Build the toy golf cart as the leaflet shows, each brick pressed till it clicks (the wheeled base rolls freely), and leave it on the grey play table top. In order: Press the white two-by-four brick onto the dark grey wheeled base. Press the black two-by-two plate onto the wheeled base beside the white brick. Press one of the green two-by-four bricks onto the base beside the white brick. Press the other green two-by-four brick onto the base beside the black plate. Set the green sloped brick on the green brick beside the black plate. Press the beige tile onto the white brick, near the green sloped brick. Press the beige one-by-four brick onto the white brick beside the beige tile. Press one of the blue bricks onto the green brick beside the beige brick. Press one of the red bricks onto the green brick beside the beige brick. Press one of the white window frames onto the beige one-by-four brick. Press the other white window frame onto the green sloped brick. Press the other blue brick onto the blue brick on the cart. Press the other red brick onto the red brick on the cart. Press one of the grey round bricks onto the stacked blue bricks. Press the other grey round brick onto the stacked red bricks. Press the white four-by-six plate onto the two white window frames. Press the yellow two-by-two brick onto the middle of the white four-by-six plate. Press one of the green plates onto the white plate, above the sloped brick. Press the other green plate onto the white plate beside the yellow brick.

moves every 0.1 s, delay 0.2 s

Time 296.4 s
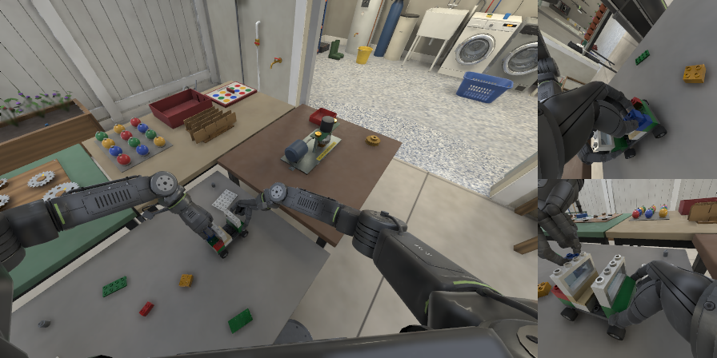C550 R472653334454571447424500565041t513503605i513574606m505538553r491536547l482535543e563599296 L450642317510599511422501563011t513472604i520449605m505448605r491464547l482465542e389568275 E496549

L501501500
hold
L502501500
L502501499
hold
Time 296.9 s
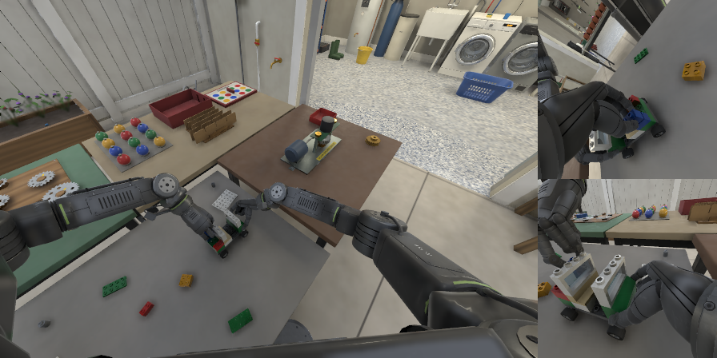C550 R472653334454571447424500565041t513503605i513574606m505538553r491536547l482535543e563599296 L450643318510599511422501563011t513472604i520449605m505448605r491464547l482465542e390569275 E496549

L502501498
L501501499
L501503499
L500504500
L500504500
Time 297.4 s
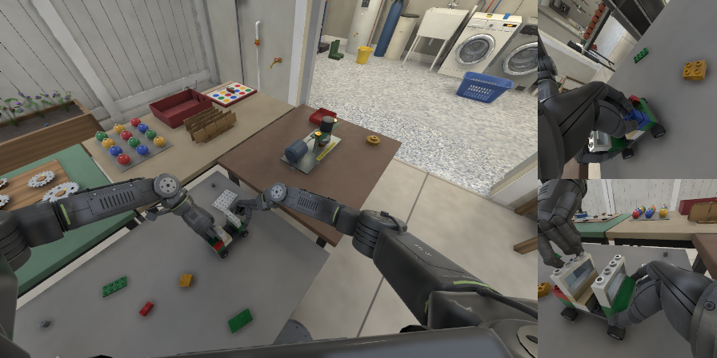C550 R472653334454571447424500565041t513503605i513574606m505538553r491536547l482535543e563599297 L450643318510599512422501563011t513472604i520449605m505449605r491464547l482465542e390569275 E496549

hold
hold
hold
L500503499t501483494i499508497m500508496
L500505499t502474489i498513495m500512494r500500501
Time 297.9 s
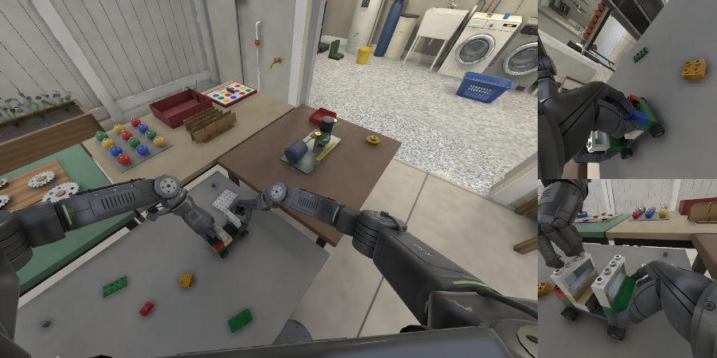C550 R471653334454571447424500566041t513503605i513574606m505538553r491536547l482535543e563599297 L450644318510599511422501563011t513472604i520449605m505449605r491464547l482465542e390570276 E496549

L500506499t503473488m499513494
L500506499i497513495m499513494
hold
hold
L501503499
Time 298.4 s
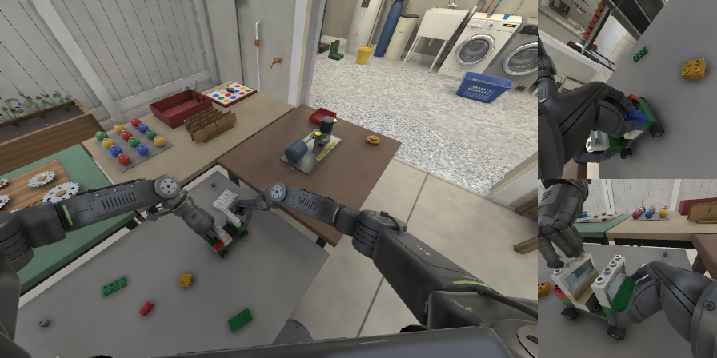C549 R471653335454571447424500566041t513503605i513574606m505538553r491536547l482535543e563599297 L450645318511599512422501562010t512471604i519449605m505449604r491464547l482464542e390570276 E496549

L501500499t503479492i499511497m500510496
L501499499t501493498i500504499m500504499
Lt500501500i500499500m500499500
Li499499500
Lt500501500i499498500m500498500
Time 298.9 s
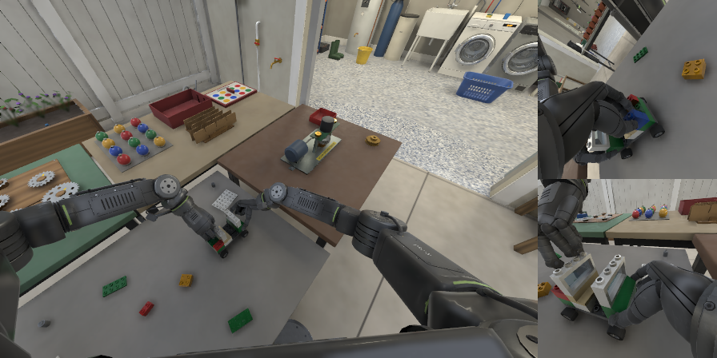C550 R472653334454571447424500565041t513503605i513574606m505538553r491536547l482535543e563599297 L450644318510599511422501563012t512473604i520448605m505448605r491464548l482464542e390570275 E496549

Lt500502500i500498500m500498500
Lt500506500i500494500m500494500r500501501l500501501
Lt500507500m500494500r500502503l501502502
Li501496500r500501503l500501503
Lr500501507l501502504
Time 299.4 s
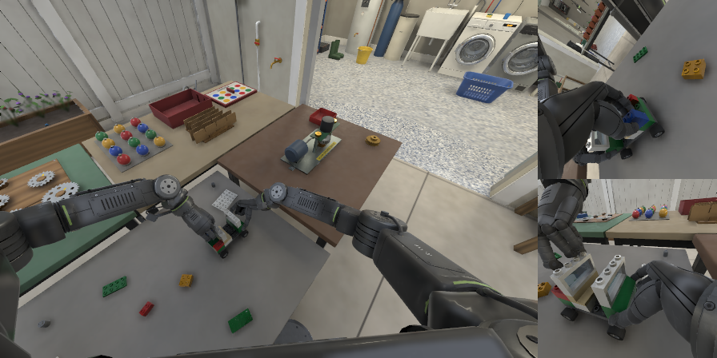C550 R472653334454571447424500565041t513503605i513574606m505538553r491536547l482535543e563599296 L450644318510599512422501563024t512479604i519443605m505442605r491465549l482466543e390570275 E496549

L500497499r500500507l500501505
L500484499500499500500i500499500r500500507
L498471496r500500503
L488470483499497501500m500500501r500500499
L476478468498495502500e476483470
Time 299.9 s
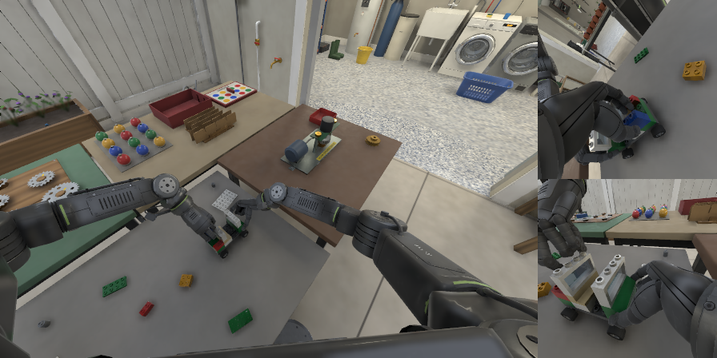C550 R471653334454571447424500565041t513503605i513574606m505538553r491536547l482535543e563599296 L449638317510599512421501562029t512481604i520440605m505440605r492466558l482467549e389568274 E496549

L467489457497494503500e473485460
L463495452496494503500l501500501e474486455
L463499451496494503500e477488452
L463500451496495502500e480487451
L463500451496495502500
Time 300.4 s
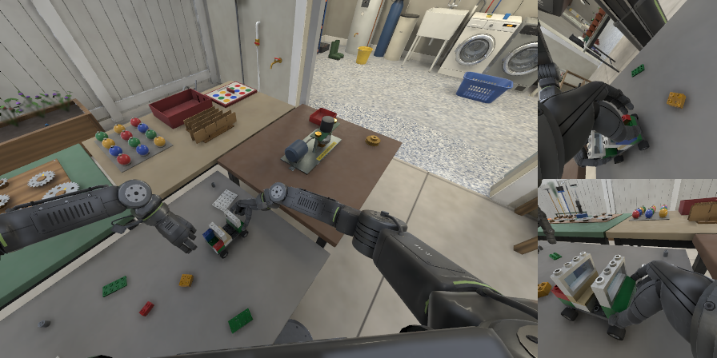C550 R472653334454571447424500565041t513503605i513574606m505538553r491536547l482535543e563599297 L437634301506599509417500555029t512481604i520440605m505440606r492466556l482467550e378561257 E496549

L462500451496495502500
L463503451495494503500
L465507453495494503500
L473519463496494503500
L481529475496494502500
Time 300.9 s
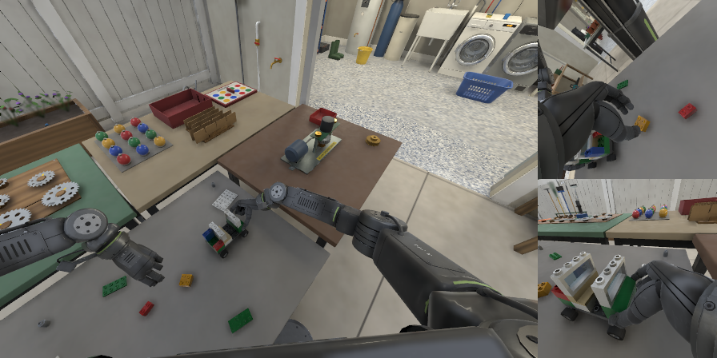C549 R472653334454571447424500565041t513503605i513574606m505538553r491536547l482535543e563599297 L419636278502600503412500547029t512481604i520440605m505440606r492466556l482467550e373555235 E496549

L490532487
L497527495
L500517498
hold
hold
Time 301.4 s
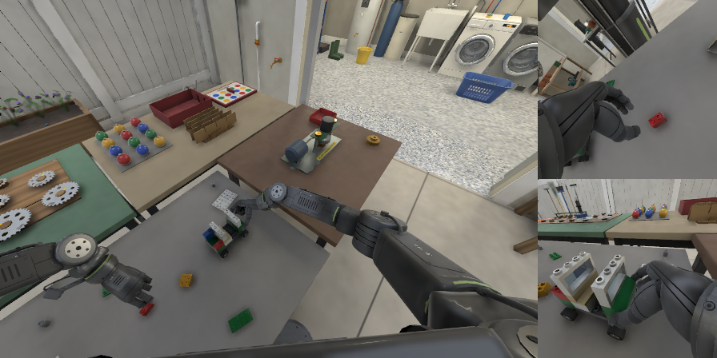C550 R472653334454571447424500565041t513503605i513574606m505538553r491536547l482535543e563599297 L415647273501600500410501543029t512481604i520440605m505440606r492466556l482467550e373557234 E496549

hold
hold
hold
L497508492504501498500
L494516485509502496500
L492522482511503495500
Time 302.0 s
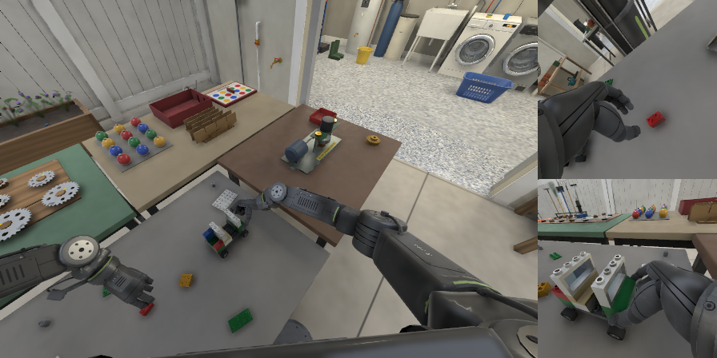C550 R472653334454571447424500565041t513503605i513574606m505538553r491536547l482535543e563599297 L415648273501600501410500544029t512481604i520440605m505440606r492466556l482467550e373557234 E496549

L493522484511503496500
L495520490507502497500
L498518495
L501516499
L502513500
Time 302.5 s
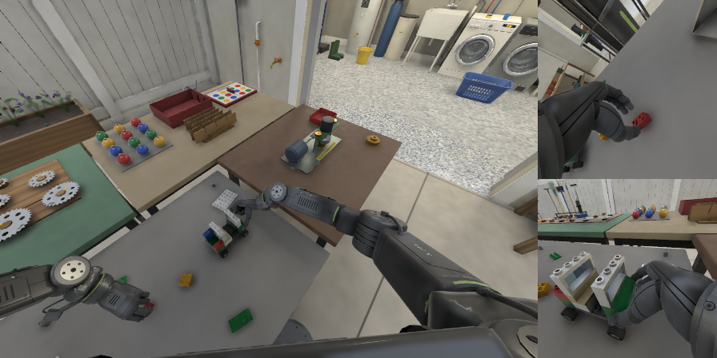C549 R472653335454571447424500566041t513503605i513574606m505538553r491536547l482535543e563599297 L412657268507599513411500547029t512481604i520440605m505440606r492466556l482467550e373557232 E496549

L502508500
hold
hold
Lt500497500i500503500m500504500
Lt500495500i500505500m500506500
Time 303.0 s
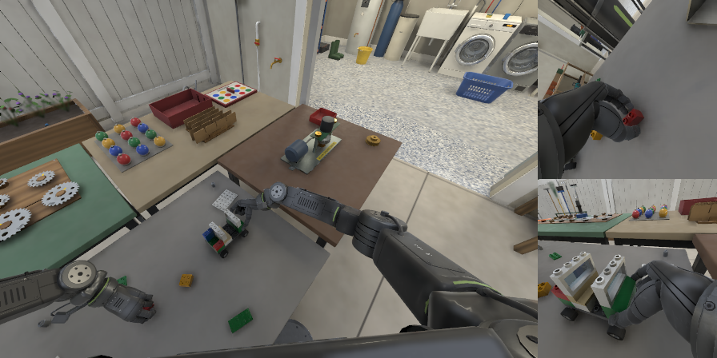C550 R472653334454571447424500565041t513503605i513574606m505538553r491536547l482535543e563599297 L412661268507599514412500547029t512481604i520440605m505440606r492466556l482467550e373559234 E496549

Li500505500m500506500
Lt500496500i500505500m500506500
Lt500496500i500505500m500506500
Lt500496500i500505500m500506499
Lt500498500i500506500
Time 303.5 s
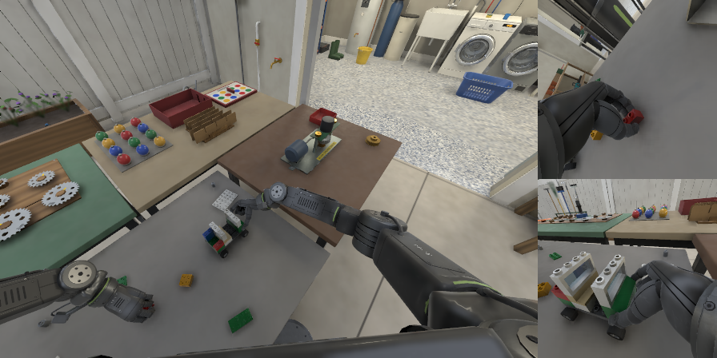C550 R472653334454571447424500565041t513503605i513574606m505538553r491536547l482535543e563599297 L412661268507599514412500547016t512476604i520447605m505448606r492466556l482467550e373559234 E496549

Lt500497499i500502499m500502499
Lt501491497i499503498m500504498r500500498l500500499
Lt502485495i499505498m500506497l500500498
Lt502484495i499506498m500507497r500500497
Li499507498m499508497l501500498
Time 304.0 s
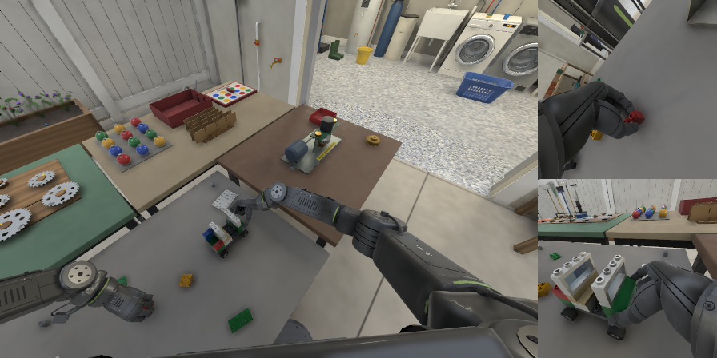C549 R472653334454571447424500565041t513503605i513574606m505538553r491536547l482535543e563599297 L412661268507599514412500547012t512475604i520450605m505451606r492466555l482467550e373559234 E496549

Lr500500498l501500498
Lm499508496r500500498
Lr500500498l500500498
hold
L501497499r500500498l500500498
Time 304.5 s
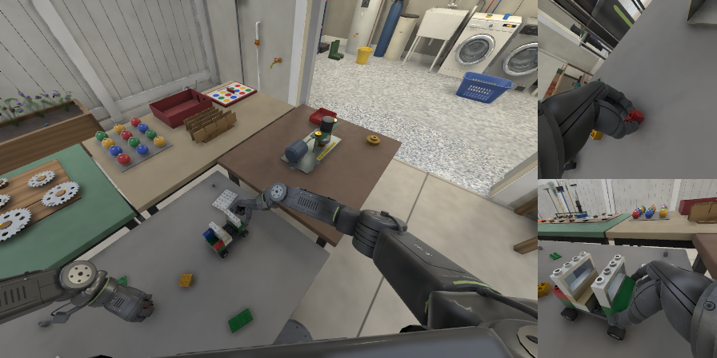C549 R472653334454571447424500565041t513503605i513574606m505538553r491536547l482535543e563599297 L412661268507599514412500547011t513474604i520450605m505451606r492466552l483467547e373559234 E496549

L501486500
L503473501500501500500r500500498l500499498
L509463507500503500500
L518459513500505500500
L528459522500506500500r500499499l500499499
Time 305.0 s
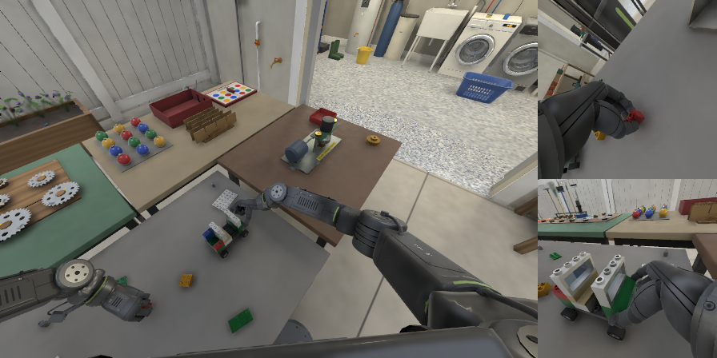C550 R472653334454571447424500565041t513503605i513574606m505538553r491536547l482535543e563599297 L413656269507599514412500547011t513474604i520450605m505451605r492467549l482466544e372556230 E496549

L535459529500506500500
L540462534500506500500
L543464535500506500500
L545470537500507500500t501486496m500507497r499499499e507507547
L547476539500507500500
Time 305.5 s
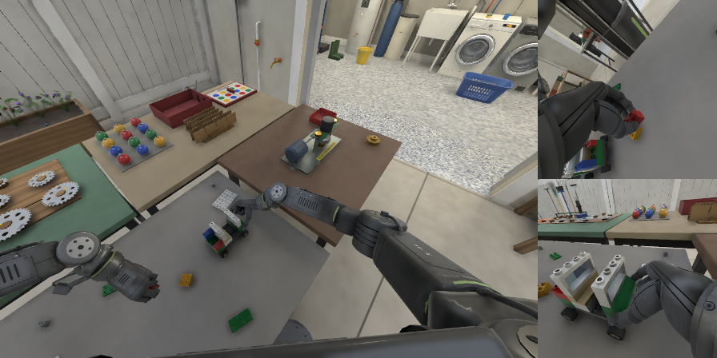C549 R472653334454571447424500566041t513503605i513574606m505538553r491536547l482535543e563599297 L426638280508599513416500555011t513474604i520450605m505451605r492466548l482465543e373557237 E496549

L549484541500507500500
L550492540500506500500
L547498538501506499500
L542502534501505499500
L534504528501504499500
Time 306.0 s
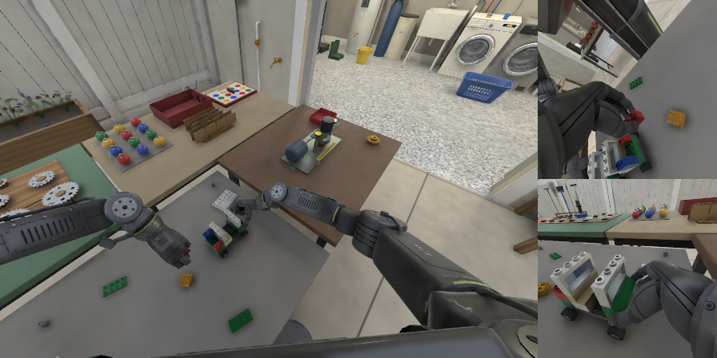C550 R472653334454571447424500565041t513503605i513574606m505538553r491536547l482535543e563599297 L446631297509599511422500563011t513474604i520450605m506451606r491465547l482465543e380561261 E496549

L526504520501503500500
L516502512
hold
hold
hold
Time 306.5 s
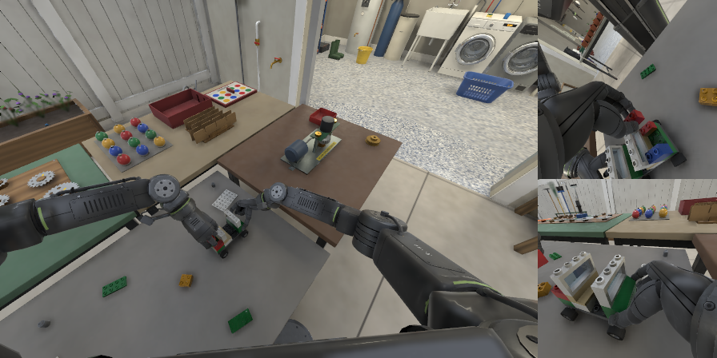C550 R471653334454571447424500565041t513503605i513574606m505538553r491536547l482535543e563599296 L458632308510599511426500567011t513474604i520450605m506451606r491465547l482465543e387565273 E496549

hold
hold
L502507501500501500500
L504515502500502499500
L505520503e509509509
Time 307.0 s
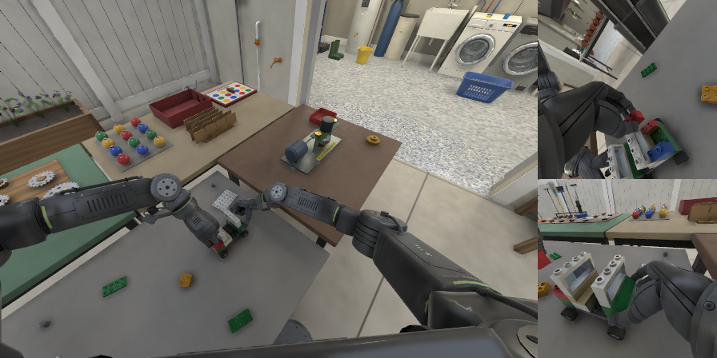C550 R472653334454571447424500565041t513503605i513574606m505538553r491536547l482535543e563599297 L458632308510599512426499567011t513474604i520450605m506451606r491465547l482465543e387565273 E496549

L504520503500502499500e509507509
L503517502e507507506
L502513500
L501509500
L501505500
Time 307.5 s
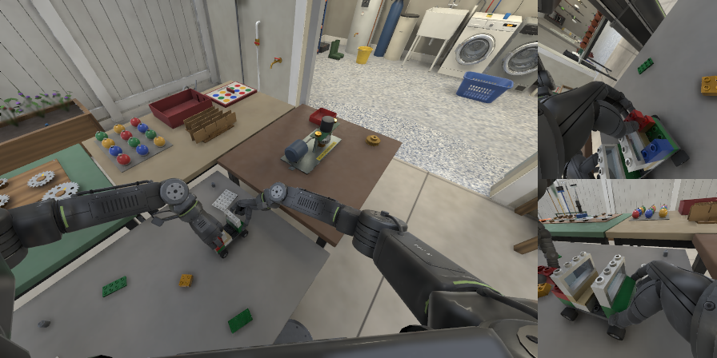C550 R471653334454571447424500565041t513503605i513574606m505538553r491536547l482535543e563599296 L459641309511599511428501569011t513474604i520450605m506451606r491465547l482465543e390569276 E496549

L501502501
hold
L501501500
L501501499
L502502498
